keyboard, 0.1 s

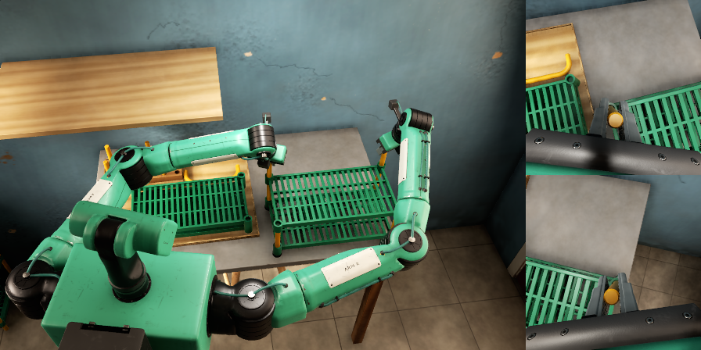R 377 1134 1106, -22 90 38, 86 -1 50, 15. L 18 1133 1056, 12 89 45, 96 1 -27, 15. Base. Camera 1363, 0 75 66, 100 0 0

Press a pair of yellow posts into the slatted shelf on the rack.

R> r3 x15 L> r3 x15
